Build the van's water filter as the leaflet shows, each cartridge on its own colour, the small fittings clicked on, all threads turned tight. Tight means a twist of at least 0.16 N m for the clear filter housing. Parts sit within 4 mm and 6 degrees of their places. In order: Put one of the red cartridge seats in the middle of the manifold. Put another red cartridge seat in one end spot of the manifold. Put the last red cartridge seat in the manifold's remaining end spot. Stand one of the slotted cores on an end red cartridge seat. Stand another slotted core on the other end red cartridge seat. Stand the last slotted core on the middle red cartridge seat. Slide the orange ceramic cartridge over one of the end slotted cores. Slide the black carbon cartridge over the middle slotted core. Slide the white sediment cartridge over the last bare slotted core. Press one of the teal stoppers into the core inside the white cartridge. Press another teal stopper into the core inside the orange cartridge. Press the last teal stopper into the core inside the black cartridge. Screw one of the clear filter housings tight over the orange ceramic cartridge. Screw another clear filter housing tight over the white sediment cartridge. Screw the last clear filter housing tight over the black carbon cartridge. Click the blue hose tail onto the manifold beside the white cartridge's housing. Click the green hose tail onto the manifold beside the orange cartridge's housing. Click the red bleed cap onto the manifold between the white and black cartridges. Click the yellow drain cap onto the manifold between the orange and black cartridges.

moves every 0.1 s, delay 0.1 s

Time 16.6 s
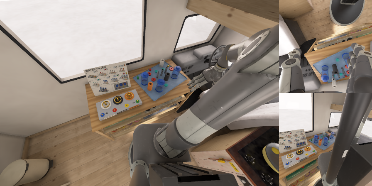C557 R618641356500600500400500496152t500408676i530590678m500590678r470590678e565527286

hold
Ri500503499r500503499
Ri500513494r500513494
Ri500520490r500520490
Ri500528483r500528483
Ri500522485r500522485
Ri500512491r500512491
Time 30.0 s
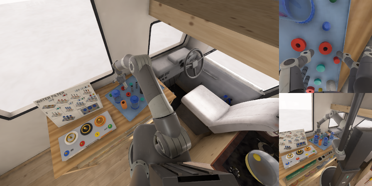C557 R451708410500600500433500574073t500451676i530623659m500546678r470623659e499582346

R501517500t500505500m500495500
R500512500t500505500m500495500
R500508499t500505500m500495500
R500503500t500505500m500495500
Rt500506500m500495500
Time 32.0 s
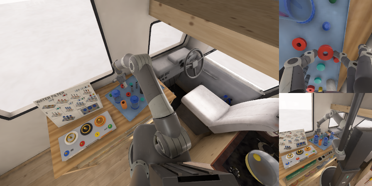C557 R451706410500600500433500574047t500464676i530607671m500533678r470607671e499580345

R500476500
R499460498i500496502r500496502
R498447495i500495503r500495503
R494441489
R489441482
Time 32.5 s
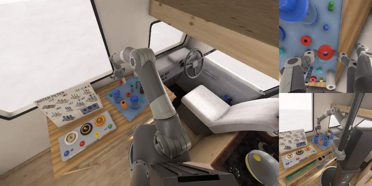C557 R450686408500600501433499574047t500464676i530599675m500533678r470599675e501570340

R483446474
R479452466
R475461458
R472469452499499499500
R469479448
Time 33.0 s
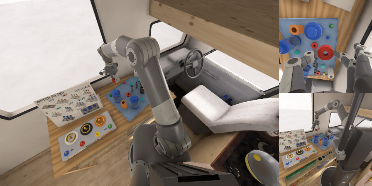C557 R439660390500600501433499574047t500464676i530597676m500533678r470597676e501551326

R467487447499499500500
R467493446
R467497446500499500500e490492482
R467499446
R467500446499499500500
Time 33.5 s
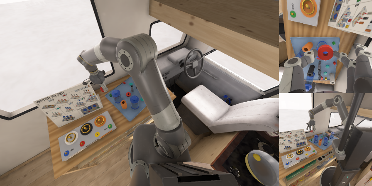C557 R421655360500600500431500573047t500464676i530597676m500533678r470597676e496543312

R467500445499498500500
R467500445
R467501446
R468503446500499500500
R468508446
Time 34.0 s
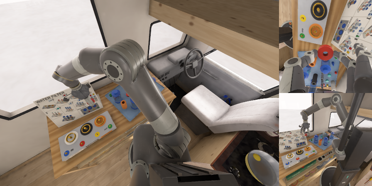C557 R402655330500600500430500571047t500464676i530597676m500533678r470597676e487543302

R468513447499499501500
R469521450
R472529454500499501500
R477541460
R481549468
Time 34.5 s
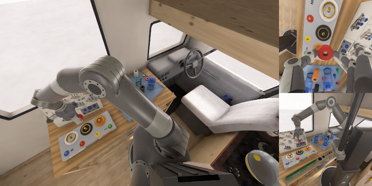C557 R385667302500600500429500570047t500464676i530597676m500533678r470597676e473549294

R488553480
R494553490
R498541497
R500528500
R501513501
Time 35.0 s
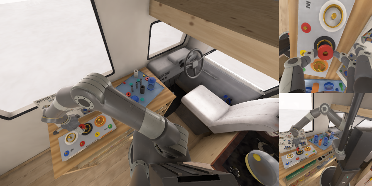C557 R380693293500600500429500570047t500464676i530597676m500533678r470597676e460564292

hold
R500499501
hold
hold
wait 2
R504504501501500499500
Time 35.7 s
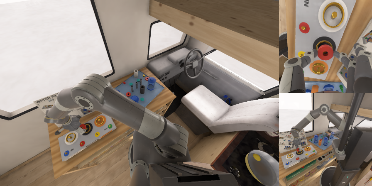C557 R380695294499600500429500570047t500464676i530597676m500533678r470597676e459565293

R507508502
R505511501
R503512500
R501514500
R500513500
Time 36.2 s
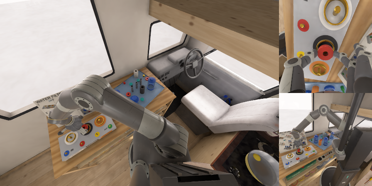C557 R382700294500600501429500570047t500464676i530597676m500533678r470597676e458567293

R500507500
hold
hold
R500501500t500510498i500500499m500483496r500500499
Rt500503499i500500499m500494499r500500499
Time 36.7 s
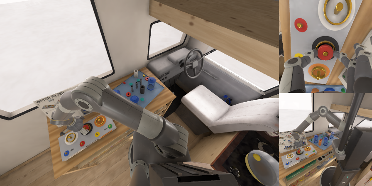C557 R382703294500600501429500570047t500464676i530597676m500533678r470597676e457569293

Rt500499500i500501500m500501500r500501500
R501499500t500498500i500501500m500502500r500501500
R502491502t500497500m500504500
R506481506t500496500m500504500
R516473518t500489500i500513492m500512500r500513492
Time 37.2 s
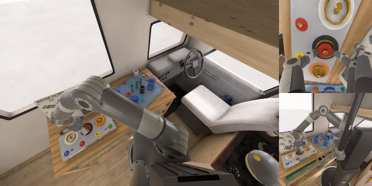C557 R383701295500600501429500570053t500461676i530597676m500536678r470597676e458568293

R527470530500499501500t500489500i500520488m500511500r500520488
R535473539499499501500i500520487m500509500r500520487
R538477542i500514490r500514490
R539481544498500500500i500506495
R540483544498500501500i500505496r500505496
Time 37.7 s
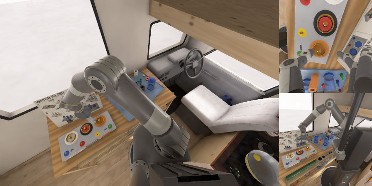C557 R400686313498600500428499569075t500450676i530618663m500548678r470618663e473553300

R541484546498500501500i500505496r500505496
R541485545498499501500i500504496r500504496
R540487545498499501500
R540487545498500501500i500503497r500503497
R541486545498500501500i500505496r500503497e534495518
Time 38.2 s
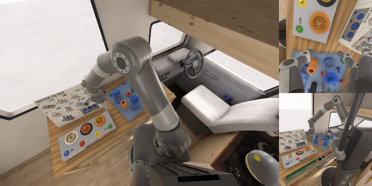C557 R422678339495600496427499568076t500449676i530621661m500548678r470621660e492545311

R541486545498499501500
R541489545498499501500i500503497
R540491546498500501500
R540496546498500501500r500503497
R541503546498499501500
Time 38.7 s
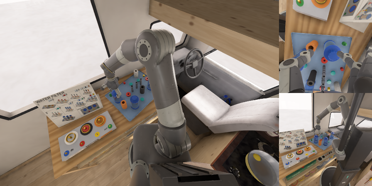C557 R443672361492599493426499568076t500449676i530625657m500548678r470620661e510542320

R540513544
R537523541499500500500r500503497
R530537533499500500500
R523548526r500503497
R514552516r500506494
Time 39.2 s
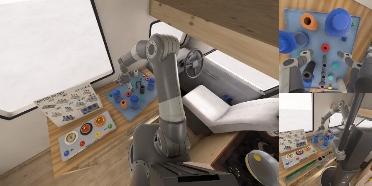C557 R463682384491599489426501567076t500449676i530625657m500548678r470618663e520552333

R507550508
R502540502501500501500
R499526500
R500512500
hold
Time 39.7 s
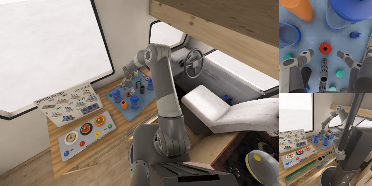C557 R467706389491599489425500567076t500449676i530625657m500548678r470619662e519566344

R499500499
hold
hold
hold
hold
R500505500t500505500m500495500
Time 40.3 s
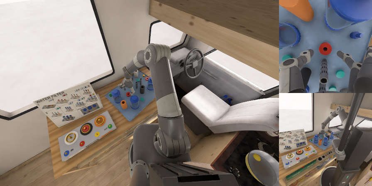C557 R467706389491599490425500567076t500449676i530625657m500548678r470619662e518567344

R500511499
R500516499t500505500m500495500
R500518500t500505500m500495500
R500517499t500505500m500495500
R500513500t500505500m500495500
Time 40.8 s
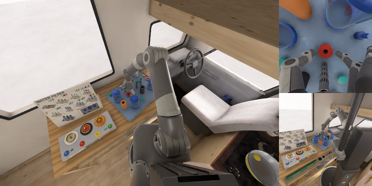C557 R467714389491599489426500567064t500455676i530625657m500542678r470619662e517571346

R500507500t500505500m500495500
R500503500t500505500m500495500
Rt500505500m500495500
Rt500505500m500495500
Rt500505500m500495500
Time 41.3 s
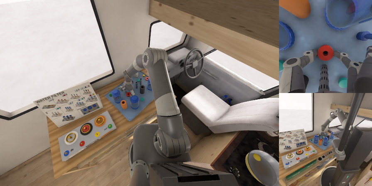C557 R467717389491599490425500567052t500461676i530625657m500536678r470619662e517573348

Rt500505500m500495500
Rt500501500m500499500
R500499500t500505499i500498502m500492498r500505496
R500492500t500510497i500493506m500484495r500501499
R500483500t500514496m500478493r500496503
R501476500i500492506m500480494r500492506
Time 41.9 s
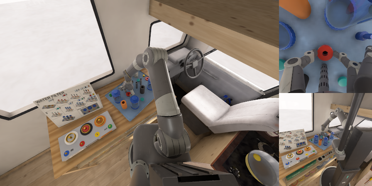C557 R467714389491599490426500567046t500463676i530621660m500532678r470619662e517572347

R501476500t500514497i500492506m500479495r500493505
R500485500i500492506m500479494r500497502
Ri500492505r500499500
Ri500492505
Ri500492505
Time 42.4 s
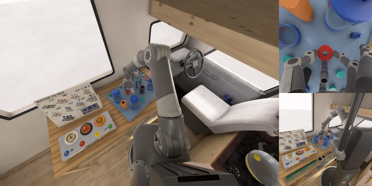C557 R467706389490599490426500567045t500464676i530609669m500532678r470605672e518566344

R500498500i500492505r500504497
R500488500i500492505
R499474499
R497458497
R494446493
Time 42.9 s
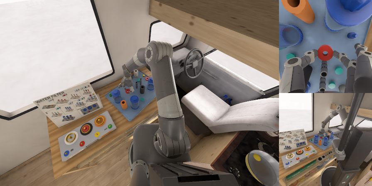C557 R467701388490599490426500567045t500464676i530599675m500532678r470602674e519563341

R486443485
R476446476
R466458466499499499500
R459471459
R456485455
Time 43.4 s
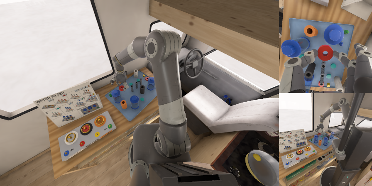C557 R454671376491599490425500566045t500464676i530598676m500532678r470602674e518546327

R454495454499499500500
R454504454
R454509454500499500500
R454511454500498500500
R455512454
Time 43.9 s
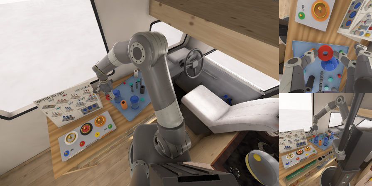C557 R429671350492599489424501565045t500464676i530598676m500532678r470602674e505543318

R454512454500499501500
R454512454500499501500
R455511454500499501500
R455512454500499501500e469515490
R455512454500499501500
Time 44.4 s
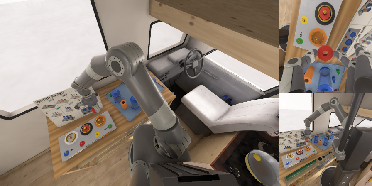C557 R403678324492599489423501563045t500464676i530598676m500532678r470602674e487549312

R455512454500499501500
R455512454500499501500
R455513454500499501500
R455514454500499501500
R455514455500499501500
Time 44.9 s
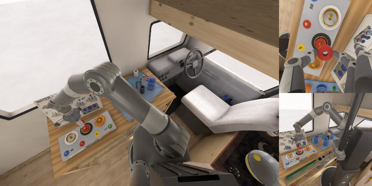C557 R378685298492599489422501562045t500464676i530598676m500532678r470602674e467561303

R457515457
R461515461500499501500
R472515472
R484514484
R493508494
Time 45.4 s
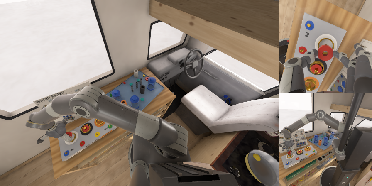C557 R358694278493599489421501561045t500464676i530598676m500532678r470602674e451578290

hold
R500499500
hold
hold
hold
hold
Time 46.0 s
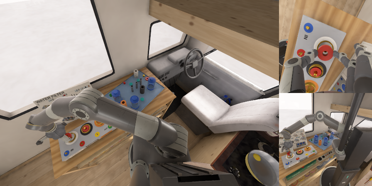C557 R356695277492599488421500561045t500464676i530598676m500532678r470602674e450581289

R501504500501500500500
R500509500
R500511499
R500511500
R501511501
R501510500
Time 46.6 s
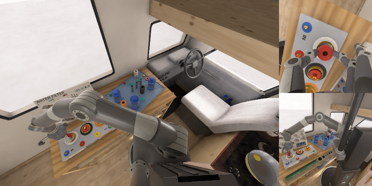C557 R356700277492599489421500561045t500464676i530598676m500532678r470602674e448583288

R500506500
hold
hold
Rt500510498i500501499m500484496r500505497
R500501500t500503499i500500499m500494499r500502499
Rt500499500i500500501m500501500r500501500
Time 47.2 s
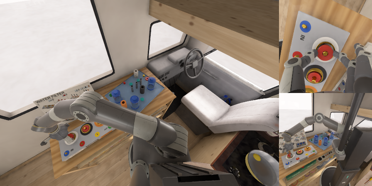C557 R357703277492599489421500561045t500464676i530598676m500532678r470602674e448585288

R500498500t500498500i500500501m500502500
R501488501t500497500m500503500
R502475502t500496500i500498500m500504500r500498501
R507459507500502500500t500488500i500515490m500513500r500511493
R514449513500505500500i500526483m500513500r500517489
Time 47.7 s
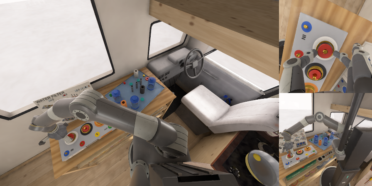C557 R357698277491599489421500561052t500461676i530595678m500536678r470602674e449581288

R524450524501508500500t500491500i500523484
R534458534501511499500i500515489m500504500r500511491
R541470541500515499500r500509493
R545480545500517498500i500506495r500508493
R546488547500519498500r500505496
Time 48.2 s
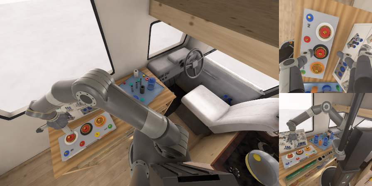C557 R371674292489599492433498574075t500450676i530614666m500548678r470619662e465557293

R546492547500521498500i500505496r500503497e531476513
R547497547500522498500
R547500547500523498500i500505496
R547501547500524498500i500505496r500504496
R547500547501524498500i500505496
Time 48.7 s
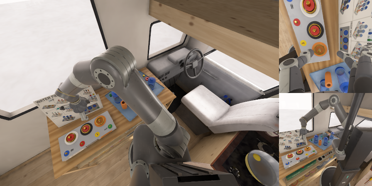C557 R397671318489599497469500595075t500450676i530618663m500548678r470621660e482544299

R547500547501525498500i500505496
R546500547500526498500i500504496
R546500547500526498500
R546500547500526498500
R546501547500527499500
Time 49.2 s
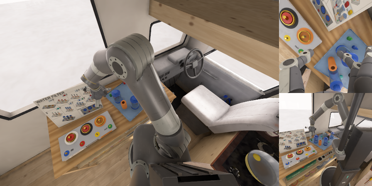C557 R423671345492600502518500598075t500450676i530623658m500548678r470622660e493539302

R546501547500527499500
R546500547499527498500
R546500547499527498500
R546500547500527499500
R546500547500527499500
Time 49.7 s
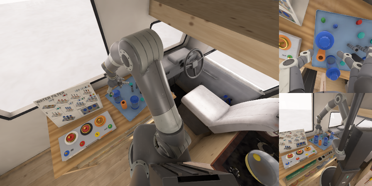C557 R449671371496600504565500576075t500450676i530624657m500548678r470622660e499539309

R546501547499526499500
R546501548499526499500
R546501547499525499500
R546500547500524499500
R546500547500523499500
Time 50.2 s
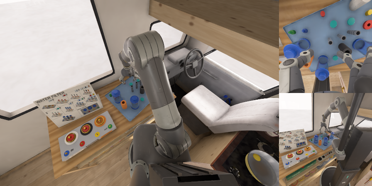C557 R475671398499600503594500534075t500450676i530624657m500548678r470622660e503545320

R546501547499523500500
R546504547499522500500
R546508547500520500500
R545514546500519500500
R544520545500517500500
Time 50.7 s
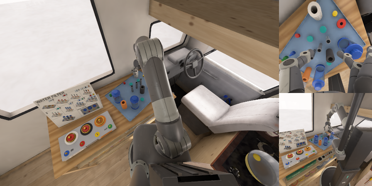C557 R501673424500600501600500490075t500450676i530624657m500548678r470622660e509559336

R540531541501514500500
R534541535501512500500
R524549525501508500500
R515553516501504500500
R506544507501502500500
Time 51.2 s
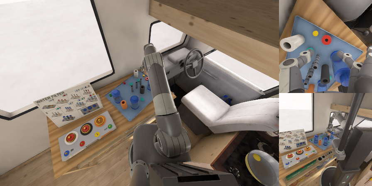C557 R520689444500600499594499466075t500450676i530624657m500548678r470622660e518587353

R501530502
R499514500
hold
hold
hold
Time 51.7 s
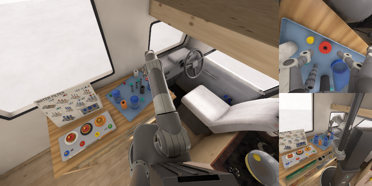C557 R523706447500600500593500463075t500450676i530624657m500548678r470622660e520597356

hold
hold
R499506499t500504500m500496500r500503497
R499512499t500505500m500495500
R499518499t500505500m500495500
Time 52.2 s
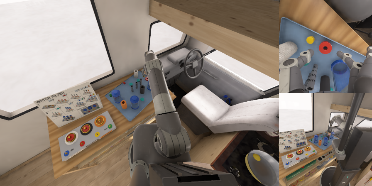C557 R523708446500600500593500464073t500451676i530624657m500547678r470621660e520597357

R500519500t500505500m500495500
R500517500t500505500m500495500
R500513500t500505500m500495500
R500507500t500505500m500495500
R500504500t500505500m500495500
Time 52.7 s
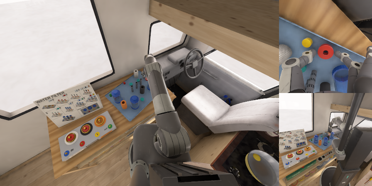C557 R523716446500600500593500464060t500457676i530624657m500540678r470621660e520604358

Rt500505500m500495500
Rt500505500m500495500
Rt500505500m500495500
Rt500505500m500495500
Rt500501500m500499500
R500499500t500504499i500498502m500492498r500503497
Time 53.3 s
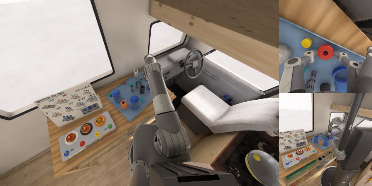C557 R523717446500600500593500464048t500463676i530624657m500535678r470621660e520604358

R500492500t500509498i500494505m500484496r500499501
R500482500t500514496i500493506m500478493r500495504
R500476499i500492506r500493506
R500476500t500515496i500492506m500479494r500492506
R500485500i500492506r500493505
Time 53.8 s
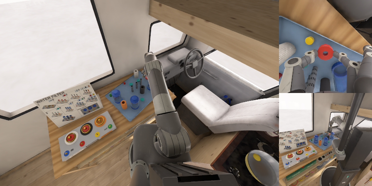C557 R522710446500600500593500464044t500465676i530618663m500532678r470616664e520599357

Ri500492505r500495503
Ri500492505
Ri500492505r500501499
R500498500i500492505
R500488500i500492505
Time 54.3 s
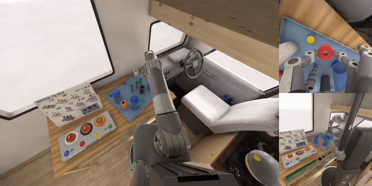C557 R522707446500600500593500464044t500465676i530605671m500532678r470603673e519597356

R500475499
R498458497
R495447493
R488442485500499500500e495454482
R480445476499498500500
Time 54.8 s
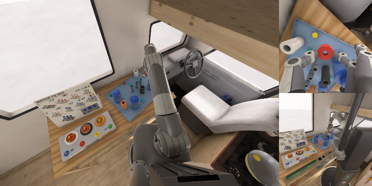C557 R521690445500600501593500463044t500465676i530598675m500532678r470603673e518585352

R472453467499496500500
R465465460499495500500
R460477454499495500500
R458487451499494499500
R458496450499494499500
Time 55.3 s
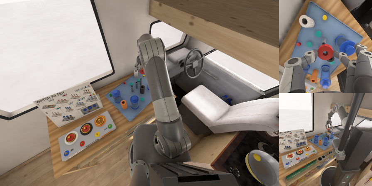C557 R505667426500600501595501470044t500465676i530598675m500532678r470603673e510557335

R458501450499493500500
R458504450499493500500
R457506450499493500500
R457507451499493500500
R458507451499493500500
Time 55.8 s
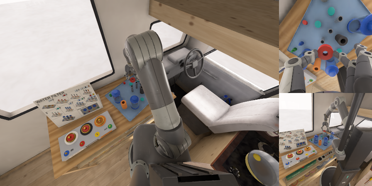C557 R479668396500600501599500484044t500465676i530598675m500532678r470603673e502544317

R459506451499492500500
R459506451500492500500
R458507451500492500500
R458507450499492500500
R458506450499493500500
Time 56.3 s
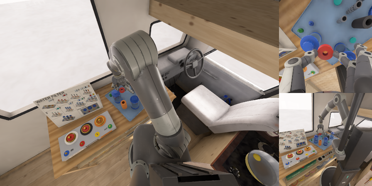C557 R458671371500600501600500498044t500465676i530598675m500532678r470603673e495539304

R458506451499493500500
R458507451499493500500
R459508451500493501500
R459509451500493501500
R459510451500494500500
